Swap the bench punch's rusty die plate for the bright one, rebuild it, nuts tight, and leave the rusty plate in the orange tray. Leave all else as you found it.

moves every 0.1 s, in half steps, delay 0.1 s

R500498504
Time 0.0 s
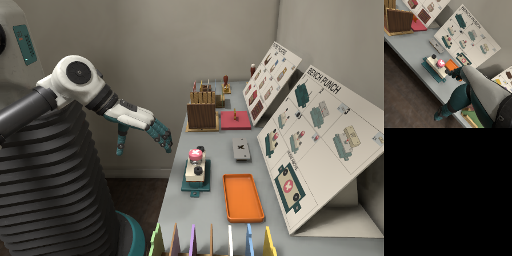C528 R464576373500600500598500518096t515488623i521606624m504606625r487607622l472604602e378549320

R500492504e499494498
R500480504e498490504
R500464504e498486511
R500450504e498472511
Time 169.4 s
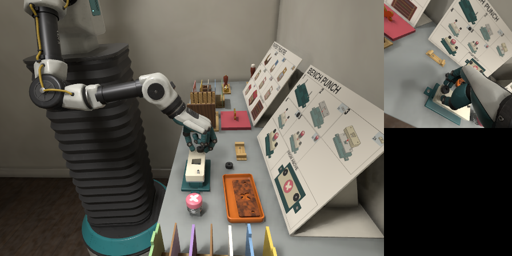C528 R498596401499600499599501510027t515526625i524567625m507568625r490540564l479539559e396547409

R501496501503402500500
R501496501503404500500t500503500m500498500r500500501
R501496501503402500500t500507500i500501500m500495500
R501494501503400500500m500497500
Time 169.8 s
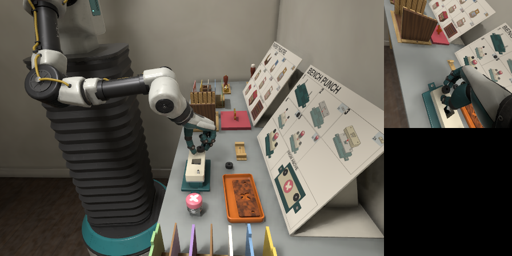C528 R499597401499600499573501569024t515528625i524567625m507567626r490540566l478539559e406541402

R501494504504412499500t500502499i500499500m500498499
R500494506503450500500t501504498i499497499m500497498r500500499l501500499
Rt501510496i499494499m500495498r500500497l501500497
R496496501500498500500t501509497
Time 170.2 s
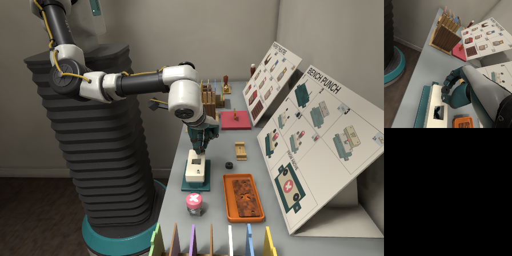C528 R499596401500600500540500592018t515532624i523565624m507564625r490540565l479539558e418539405

Rt501507498i500498500m500497499r500500497
Rt501507498i500497500m499496499r500500497l501501498
R499496501499506501500t501510497i500496499m499495498l501501498
R499496501499538501500t502511497i500495499m500494498r500500497l500501498
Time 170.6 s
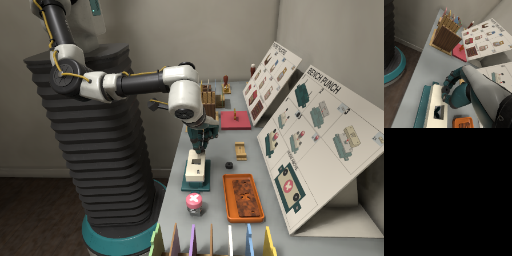C528 R499596401500600500541500591017t515532624i523565625m506563625r490540561l479540555e418539405

R499496501499574501500m500495498r500500497l500500498
R496496501499596499500t502513496i499495498m500494498l500500498
R496496504499596499500i499494498r500501497l500501498
R497496503499594499500l500501498
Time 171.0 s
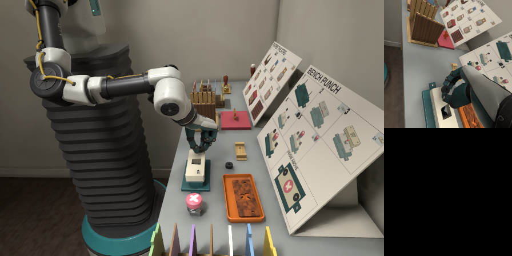C528 R499596401499600500583501556016t515533623i524565625m506563625r490540558l479540553e403541402

R498496504500594500500m500493497
R498496504499596499500r499501499l500501499
R500496503499598499500
R500496503499602499500
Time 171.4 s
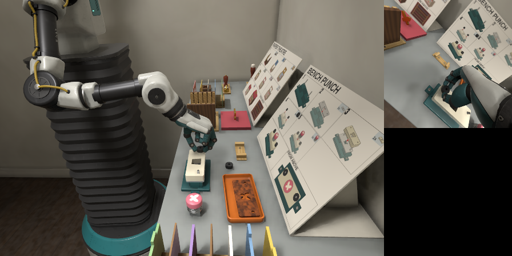C528 R498596401500600501600500495016t515533623i524565625m506563625r490542556l478542551e395549412

R501496504497608500500r500502499
R503496503499614501500
R501496501499616501500
R501496501499618501500
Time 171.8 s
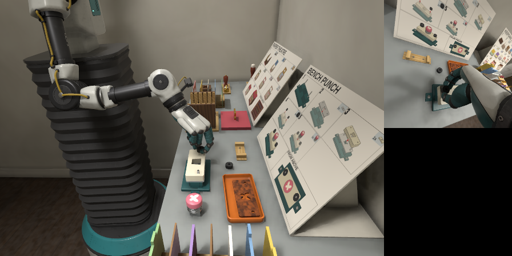C528 R498597402500600502569501428016t516533624i524564625m506562624r490543556l478542551e402557432

R501496501497618503500
R503496500497618503500
R503496500497616503500
R503496500499616501500t501514496m500496499
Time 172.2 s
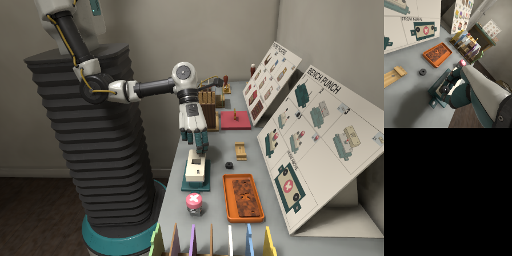C528 R499597402501600501496501400016t515532624i524563624m506562624r490543556l478542551e421555444

R500494500499598501500t501507498i499498499m500498499
R500494500499564501500t501500500i500501500m500499500
R499496499500524503500t501498500i500503500m500502500
R497496500500492503500t502498500m500502500
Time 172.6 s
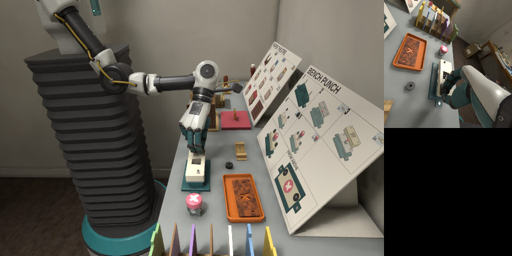C528 R499597402500600500451500413019t514530624i524564624m506563625r490543556l478542551e433549445

R499496501500458500500t502499500
R497496503500426500500i500499500
R497498503500404500500
R496496501500396500500t500499500i500499500m500501500r500499501l500499501
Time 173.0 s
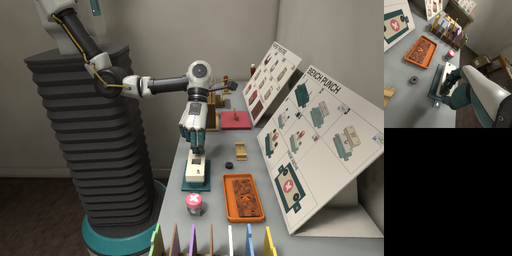C528 R499596402500600500492500400022t515528624i524565624m506564624r490543556l478542551e422555444

R496498501501396499500
R497496500501396499500m500501500
R499498501500394500500r500500501l500500501
R499496501499394499500i500501501m500501500r500499502l501500502
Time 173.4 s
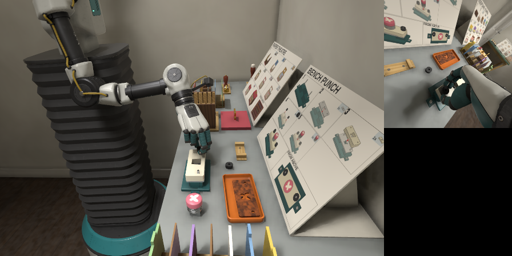C528 R499596401499600500559501419023t515527624i524565624m506565625r490542557l478541552e406558435

R499498501501394499500
R499496501501394499500r500500502
R500496503501394499500r500500502l500500501
R500496503503398500500l500499502
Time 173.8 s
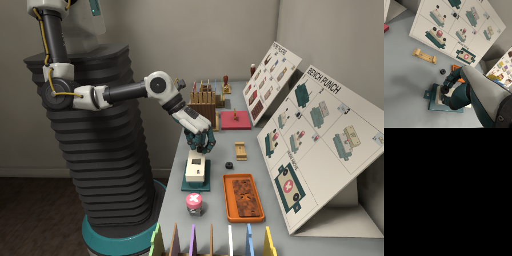C528 R498596401499600499598500479024t515527624i524566625m506566625r490542559l478541554e396552417

R500498500503402500500t500504500m500496501r500499507l501498506
R500496500503402500500r500499506l501498505
R500496500503414500500m500502500
R500494503504448499500m500500499l500500501
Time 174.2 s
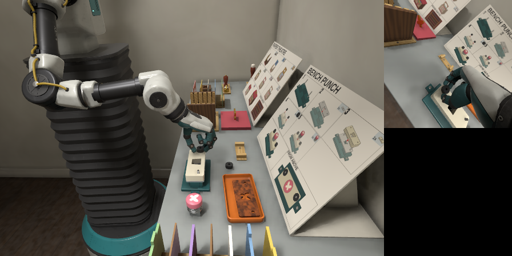C528 R499597401500600499591501542020t515531624i524566625m506564626r490540566l479539559e399543404

R500496503503480500500t500503499i500497499m500497498
Rt500508498i499495499m500493499r500500497l500500498
Rt501511496i499493498m500492498l501500497
Rt501511497r500500497
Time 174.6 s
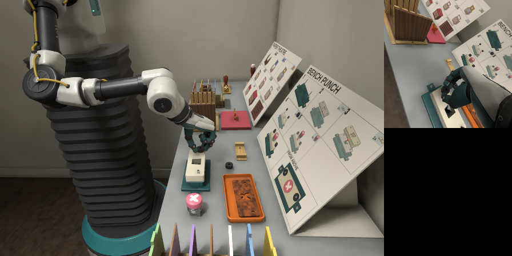C528 R499596401500600500587500550017t515533624i524565625m507563625r490541564l479539558e401542402

R499496501500526500500t502518493i499490497m499490496r500500497l501501497
R499496501500560500500t503523491i498488496m499487494r500500497
R497498503500586500500l500500498
R498496504499596499500t503524491i498487496m499487495r500500497l500500498
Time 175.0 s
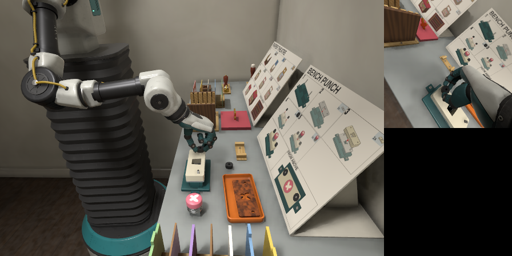C528 R499597401499600501598500519015t516534623i524564625m506562625r490540561l479540555e396545407

R498496504499602499500l500500498
R500496503499602501500r500501497l500501498
R501496501499604501500
R501496501499604501500
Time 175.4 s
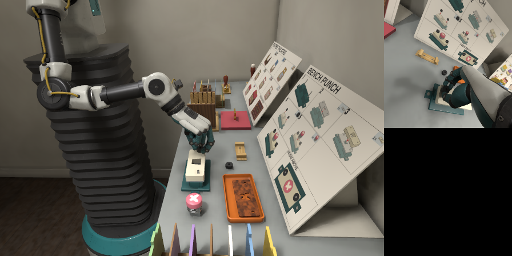C528 R498596402500600501587501451014t516534624i525564625m505561625r490541558l479540553e398555424

R501496501499594501500t502524490i497487496r499501499l500501499
R501496501499578501500
R501496501499566501500
R500496500499560501500t504524490r500501499l500501499
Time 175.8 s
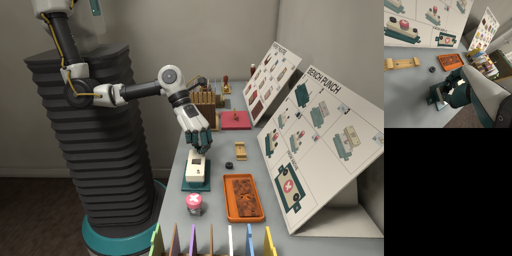C528 R499596402500600501548501412014t513533624i524563625m505561625r490542557l478541552e408558438

R500496500499558501500
R500496500499558501500
R500496500499558501500t507525489i498489496
R497496500499558501500
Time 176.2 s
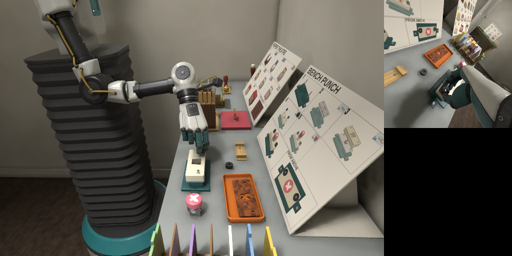C528 R499597402500600500510500401014t511533623i524562625m505561625r490543556l478542551e418556443

R497496500500548500500
R497496500500526500500t510526490i498491497m500488494
hold
hold
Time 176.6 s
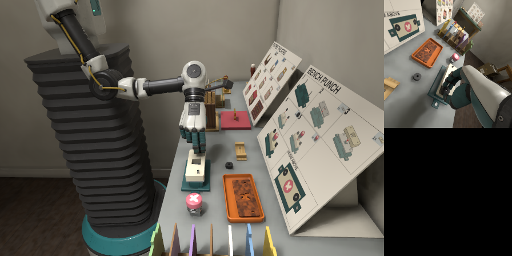C528 R499597402500600500489500401014t511532623i524561624m506561625r490543556l478542551e423554444

R497494500t508520493i499493498m500491496
Rt503507498i500498499m500497499
Rt499499500i500501500m500501500
R499494501t499497500i500503500m500503500
Rt500496500i500505500m500505500
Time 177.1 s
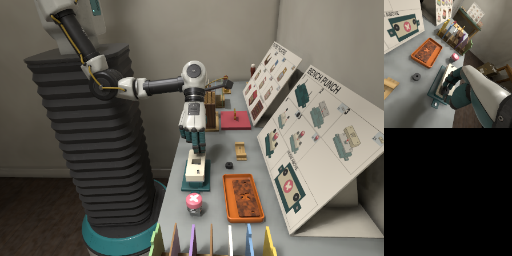C528 R499596402500600500489500401017t510530624i524562624m506562625r490543556l478542551e423554444

Rt503493500i500508500m500507500r500500503l501498502
Rt504494500i500505500r500499504l500499502
Rt504497501i500503501r500498507l501498506
Rr500499504l500499503
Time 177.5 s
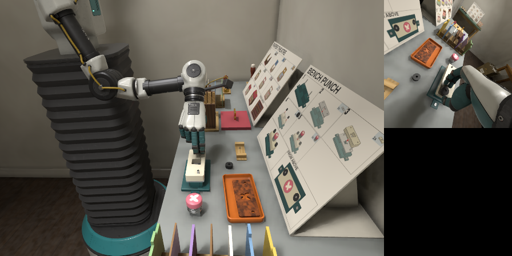C528 R499596402500600500489500401031t513524624i524569625m506569625r490542559l478541553e423554444

R498500504r500501504
Rr500500502l501499503
R498500504r500500502l501499503
hold
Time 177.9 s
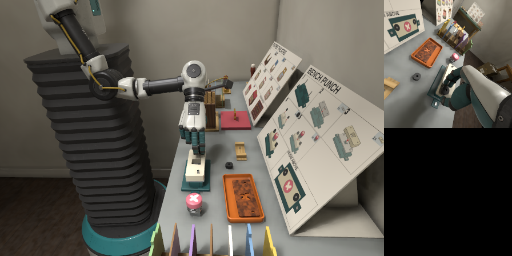C528 R499596402500600500489500401031t515524625i524570625m506569625r490541564l479539557e423554445

Rr500499501
Rr500499501l500500501
R503488500t500498500i500502500m500502500
R508470500500498500500r500500501
R517460498500484500500i500501500
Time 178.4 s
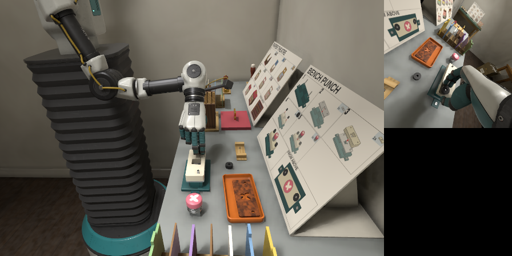C528 R499596402500600500489500401033t515523625i524571625m506570625r490540566l479539559e424554444

R526466495500456500500
R531480492500434500500
R540488490500424500500
R544492488499422499500
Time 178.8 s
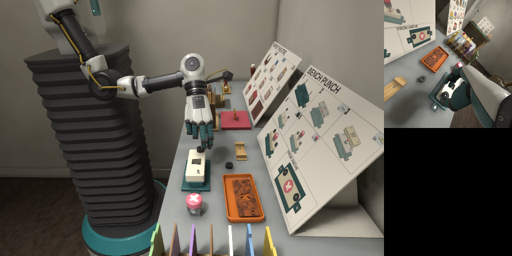C528 R505590401499600500520501402034t515522625i524571625m506571625r490540566l479539559e421554441

R547494488499420499500
R545498490501420499500
R543502492501420499500
R537514492500428497500
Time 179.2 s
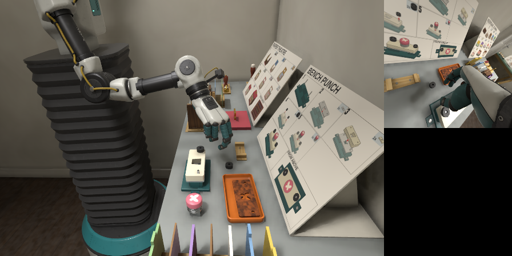C528 R513590398499600500563501422034t515522625i524571625m506571625r490540566l479539559e420554434

R531534492500446497500
R523546495501468499500
R513546499
R504532502
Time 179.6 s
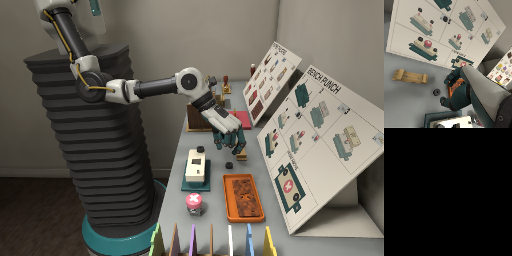C528 R520597396499600500588501453034t515522625i524571625m506571625r490540566l479539559e421551429

hold
R497502503499500499500
hold
hold
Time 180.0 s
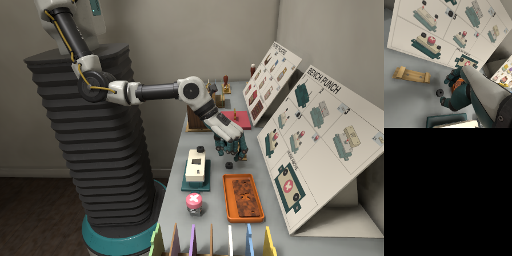C528 R520601397500600500588500453034t515522625i524571625m506571625r490540566l479539559e421552429

hold
hold
hold
R499494501
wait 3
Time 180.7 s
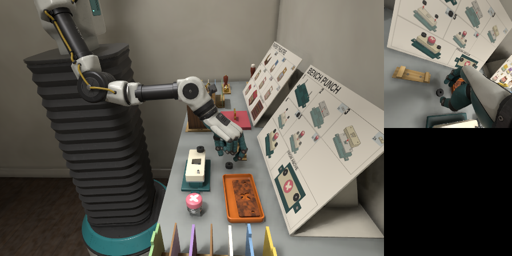C528 R520601396500600500588500453034t515522625i524571625m506571625r490540566l479539559e421551429

R500510500
R500524500
R499532501
R497530503
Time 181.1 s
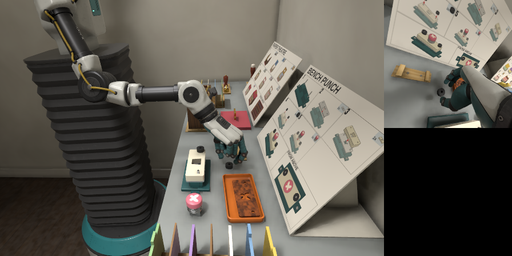C528 R520605396500600500588500453034t515522625i524571625m506571625r490540566l479539559e422552430

R499526501
R499520501
R499510501
hold
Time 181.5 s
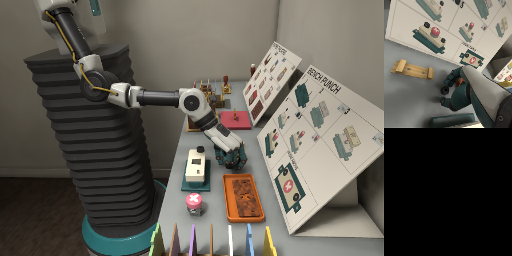C528 R520610396500600500588500453034t515522625i524571625m506571625r490540566l479539559e423552431

hold
Rt500507500i500494500m500495500
Rt501503500i500499500m501500500
Rt501508498i499496499m500497499r500500499l500501499
Rt500505500i500494500m500495500r500499500l500501500
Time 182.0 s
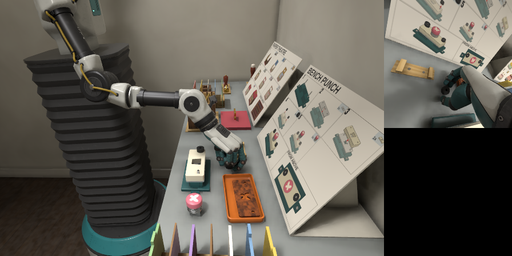C528 R520610396500600500588500453028t515526625i524568625m506569625r490540566l479539559e423552431

Rt500504500i500495500m500496500r500499500
Rm500496501r500500501l500500501
Rt500498500i499500500m500496500
Rm500496500
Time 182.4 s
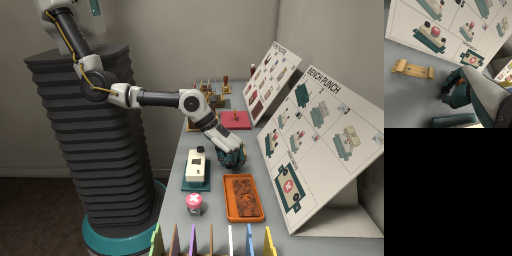C528 R520610396500600500588500453020t515530624i524564626m506565625r490540566l478539560e423552431

Rt500504499i500497499m500499499r500500499
Rt501511497i500494498m500498498r500500497l501500498
Rt501512497i500494498m500498498
Rt501508498i499495499m500498499r500500497l501500497
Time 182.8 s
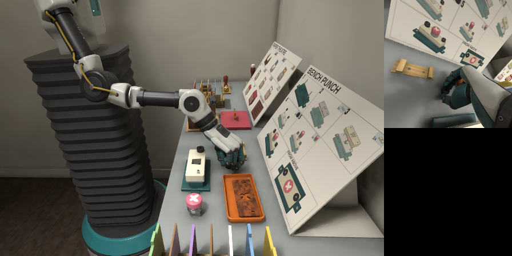C528 R520610396500600500588500453018t515530624i524563625m506562624r490540566l479539559e423552431

Rt501508498r500500497l501500497
Rt501509498i499494498m500497499r500500497
Ri499493498r500500497l500500498
Rt502510498r500500497l500500498
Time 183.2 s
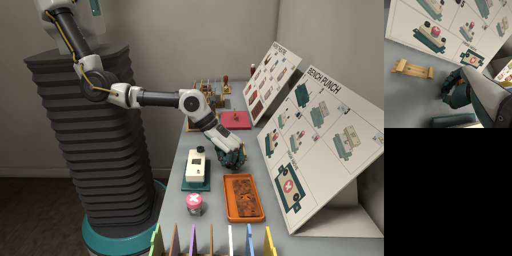C528 R520610396500600500588500453016t515531624i524563625m506562624r490540561l479539556e423552431

R499484501l500500498
R499462501t502511497i499492498m500496499r500501497l500501498
R497434500l500501498
R496410498t502512497
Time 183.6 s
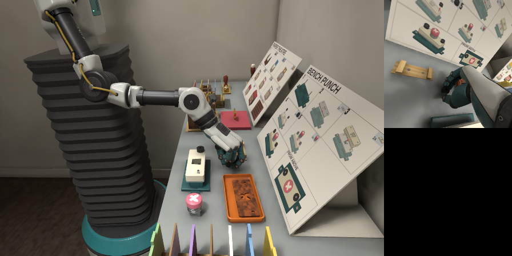C528 R520606396500600500588500453016t515532624i524563625m506562624r491540558l479540553e421552430

R490408493500488500500i498491498r499501499l500501499
R481426485500464500500t502514496i498491497m499495498l500501499
R468456475501442501500i498490497r499501499
R462478469501428501500r500501499l500501499
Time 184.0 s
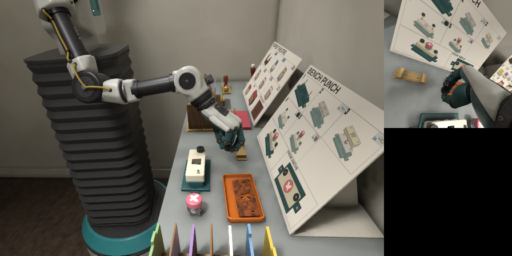C528 R518590394500600500594500466016t515532624i524563626m506561624r490541557l478541552e416549419

R460490467501420501500r500502499
R458496465500416500500
R458498465501418499500
R458496465501420499500
